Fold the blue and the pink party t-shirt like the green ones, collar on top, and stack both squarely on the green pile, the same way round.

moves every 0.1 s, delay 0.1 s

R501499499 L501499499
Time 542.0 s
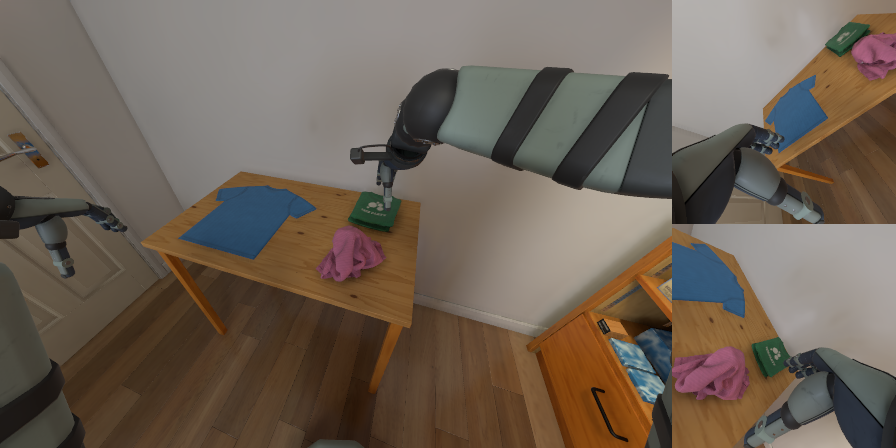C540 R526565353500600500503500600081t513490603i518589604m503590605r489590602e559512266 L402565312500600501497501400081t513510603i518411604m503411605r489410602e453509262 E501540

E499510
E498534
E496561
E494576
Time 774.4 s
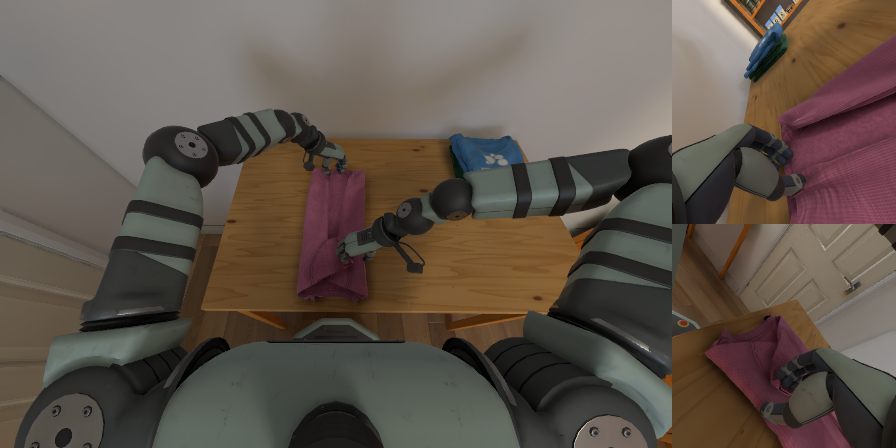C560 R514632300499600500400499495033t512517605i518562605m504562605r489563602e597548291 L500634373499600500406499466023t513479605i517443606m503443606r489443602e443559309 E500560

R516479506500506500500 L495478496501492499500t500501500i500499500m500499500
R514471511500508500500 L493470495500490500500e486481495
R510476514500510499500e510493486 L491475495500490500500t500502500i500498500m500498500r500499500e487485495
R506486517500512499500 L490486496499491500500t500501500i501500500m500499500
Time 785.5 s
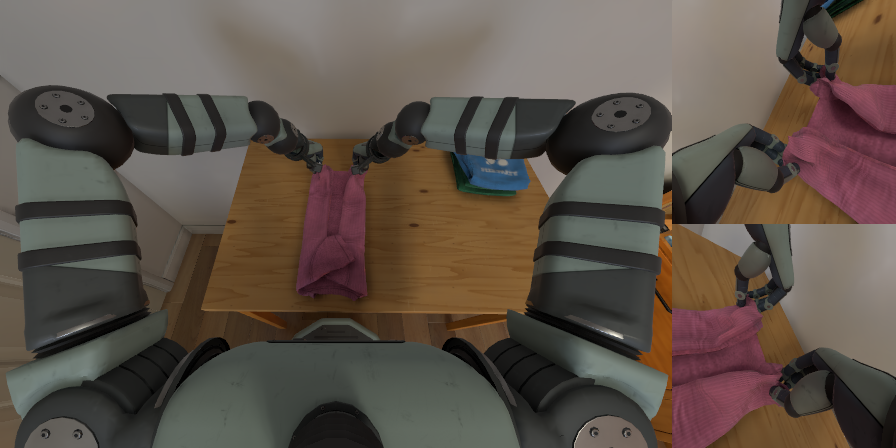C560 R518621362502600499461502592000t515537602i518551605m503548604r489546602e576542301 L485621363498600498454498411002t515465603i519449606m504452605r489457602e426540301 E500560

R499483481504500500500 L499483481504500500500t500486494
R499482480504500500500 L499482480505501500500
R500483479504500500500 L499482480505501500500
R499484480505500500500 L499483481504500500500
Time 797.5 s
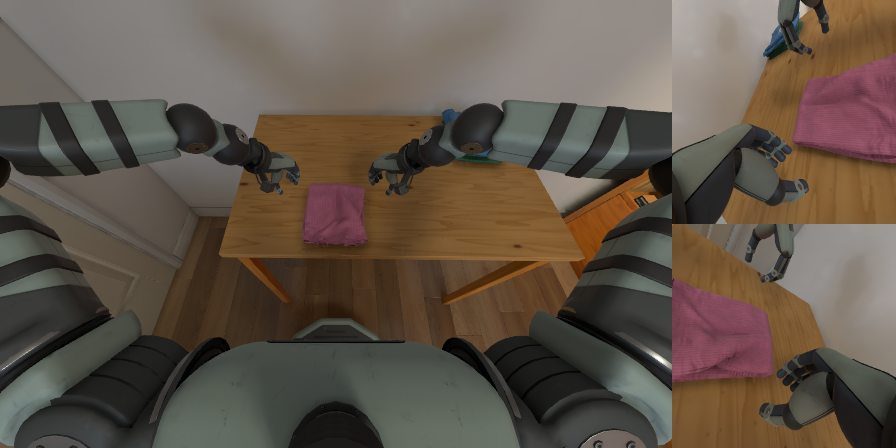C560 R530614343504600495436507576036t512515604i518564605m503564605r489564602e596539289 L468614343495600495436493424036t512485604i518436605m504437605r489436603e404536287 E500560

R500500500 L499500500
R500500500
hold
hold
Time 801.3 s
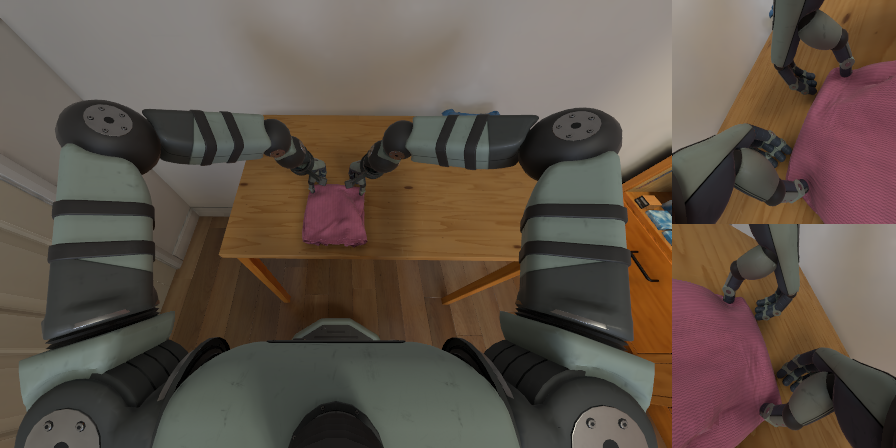C560 R517634358504599489464512593036t512515604i518564605m503564605r489564602e572549305 L486634359494599489455487411036t512485604i518436605m504437605r489436603e430546305 E500560

R500505499 L500505499e499508502
R500504499 L500505499t501500500
hold
R500501499t500499500
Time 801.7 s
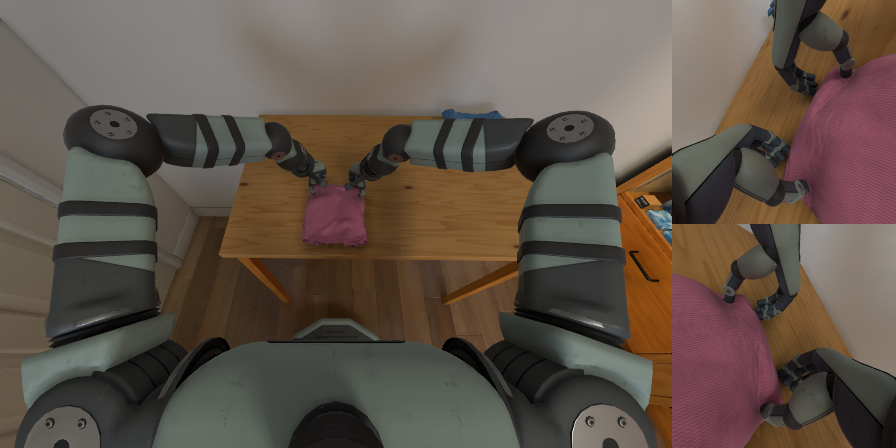C560 R517636358504599489464512593036t513515604i518564605m503564605r489564602e572550305 L486636359495599489455488411037t512486604i518437605m504437605r489436603e430548305 E500560

hold
hold
R500500498t500501500i500499500m500498500r500499500 L500501498t500498500i500501500m500501500r500502500
Rt500503500i500498500r500496500 L499501497t500496500i500502500r500504500
R501500498t501510499i500495499m500497499r500494500 Lt501490498i500506499m500502499r500506500
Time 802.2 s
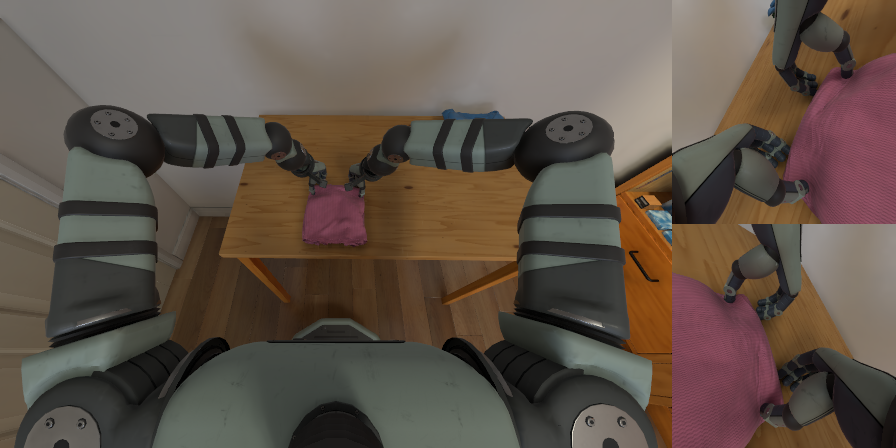C560 R517636358505599489464512593035t512515604i518564605m503563605r489563602e572550305 L486636359494599489455488411036t512485604i518437605m504437605r489437603e430549305 E500560

R501500497t500502500i500498500m500497500r500497500 L499501497t501487498i500507499m500503500
Rm500499500r500498500 Lt502482496i499510498m500505499r500504500
R501500498t500505499i500497500m500498500r500497500 L499501498t502483496i499509498m500506499r500503500
Rt501513497i500492499m500496499r500496500 L498501498t502486496i500508498m500506499r500504500
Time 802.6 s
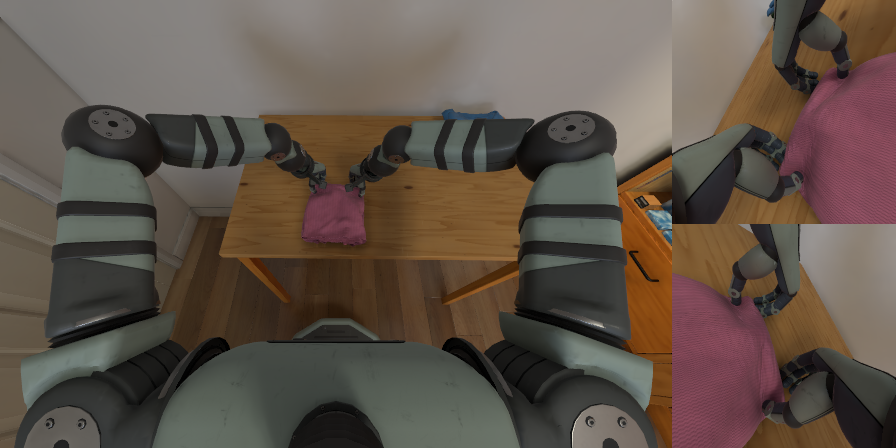C560 R517636358505599489464512593029t513519604i518561605m503560605r489559602e572550305 L486636359494599489455487412017t513473602i517445604m504441604r489443603e430548305 E500560

R501500498t502518495i500489498m500494498 Lt501490497i500507499m500505499r500504500
R501500498t502516496i500491498m500494499r500497500 L499500498t501492498i500506499m500504500r500504500
R501500498t501512497i500493498m500495499r500497500 L499500497i500507499m500504500r500504500
R500500497i500494499m500496500r500496500 Lt501492498i500507498m500504500
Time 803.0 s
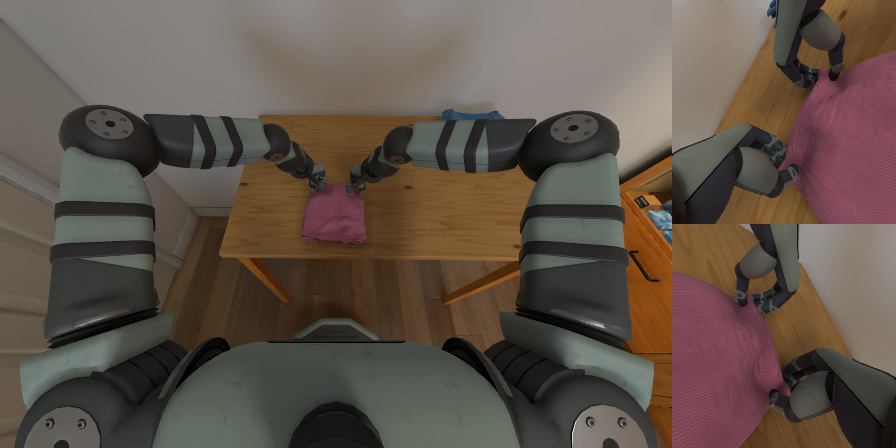C560 R517636357505599489464512593008t514533601i518552604m503554604r489555602e573550305 L485636358494599489455488411006t514466601i517449604m504446604r489447603e429548305 E500560

Rt500508497i499493498m500496499r500496500 L499501497t501491497i500509498m500505499r500503500
Rt501508497m500496499 Lt500492497i499508498m500504499r500503500
Rt501509497i499492498m501496499r500497500 L499501498t500494498i499507498
Ri500492498 Li499507498r500502500
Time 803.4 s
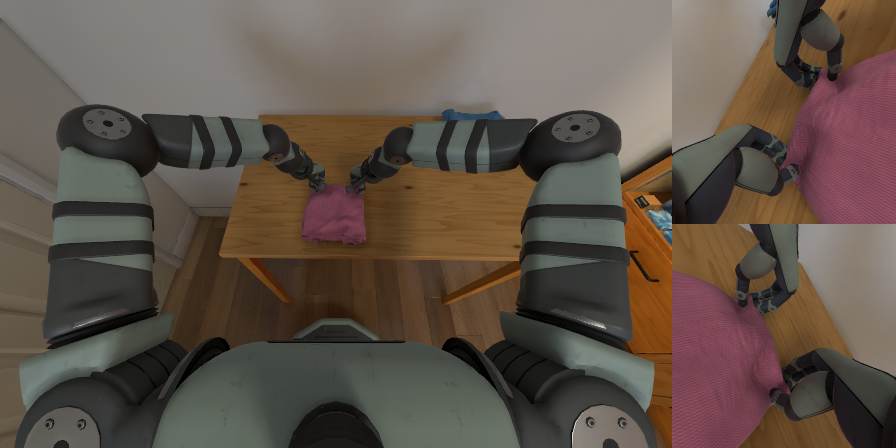C560 R517636356504599489464512593005t514534601i517552604m503551604r489550603e573550305 L485636358495599489455488411005t514466602i517449605m504449604r489451603e429548305 E500560

Lt501490496i500510497m500504499
R501501499t501510496i500491497m500495499r500498500 Lt501489496r500502499
Lm500505499
Rt501511496 Lt501488495i499510496
Ri500491497 Li499511496r500501500
Lm500505498r500501500
Ri500490497r500499500
Rm500495498 Lt501488495
R500500499i499490497
R500496498t501512496 L499497498r501501500
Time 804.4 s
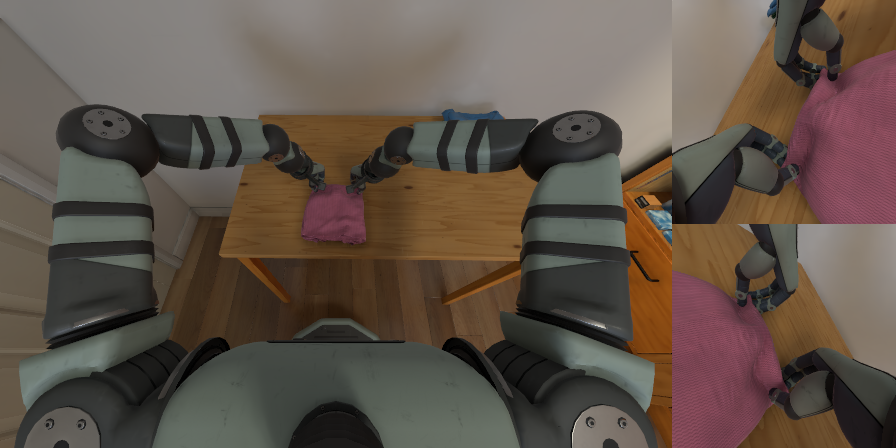C560 R517636357504599489464512593004t514534602i518551605m503550604r489547603e573550305 L485636358495599489455488411004t514466602i517450605m503450605r489453602e429548305 E500560

R500492498 L499492498
R500488498t501513495i499490497m500495499r500499500 L499487498
R500485498i500489496 L500485498t501487495r500501500
R500483498m500494498r500498500 L500483498
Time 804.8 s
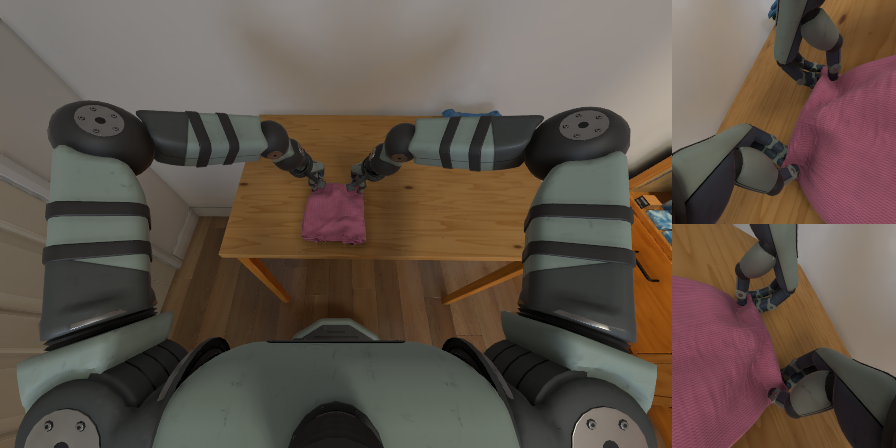C560 R517633356504599489464512593003t514534603i517551605m503549604r489546603e574548304 L485633357494599489455487412003t514466602i517450605m503450605r490454602e428546304 E500560

R500484499t501514494i500488496 L500484498
R500486499 L500486498i500512496m500505498
R500489499 L500488499r500501500
R500493499 L500492499
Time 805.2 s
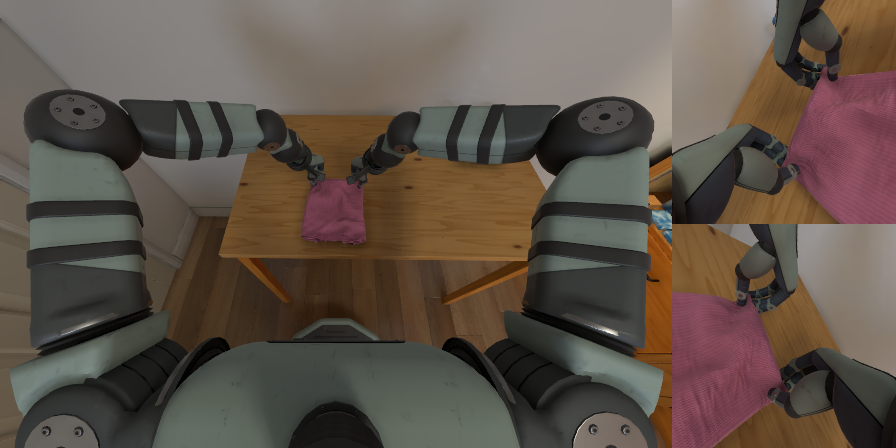C560 R517627356504599489464512593003t514534603i518551605m503549605r489544603e574544302 L485627357494599489455487411003t514466602i518450605m503450605r490454602e428542302 E500560

hold
R500499499 Lt501486494
hold
hold
R500493497501500500500 L500493497501500500500
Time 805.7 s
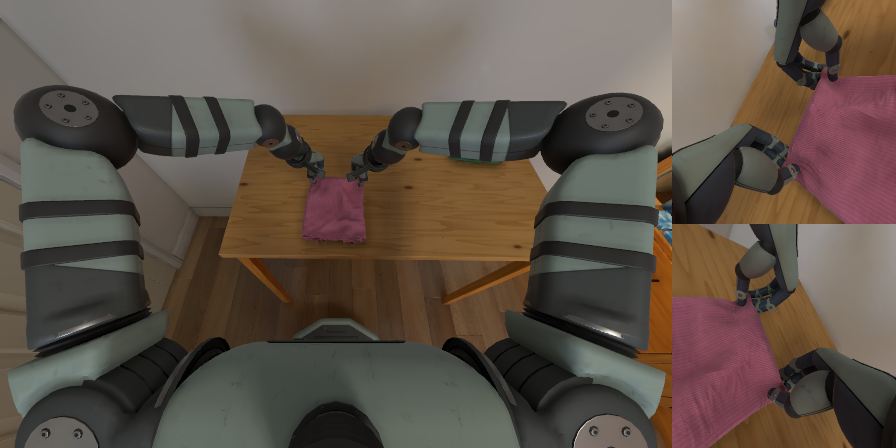C560 R517625356504599489464512593003t514534603i518550605m503548605r489544603e574543302 L485625357494599489455487411003t514466603i518450605m503451605r490455602e428541302 E500560

R501486495502500500500 L501486496503500500500
R501481495503500500500 L501481495503500500500
R501480495503500500500 L500480495503500500500
R501480496503500500500 L501480496503501500500
